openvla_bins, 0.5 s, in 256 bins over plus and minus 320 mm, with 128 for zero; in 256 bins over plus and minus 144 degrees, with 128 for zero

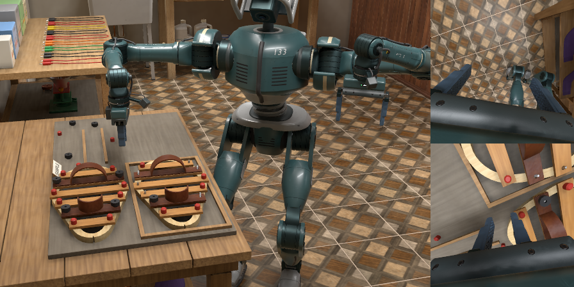R -300 -11 1812, 1 92 40, 5 40 -92, 32. L 412 -71 1592, -1 91 40, -96 -12 25, 110. Base. Camera 855, 0 -91 -41

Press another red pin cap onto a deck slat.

76 133 139 128 122 126 74 128 128 128 128 128 128 255 128 128 128
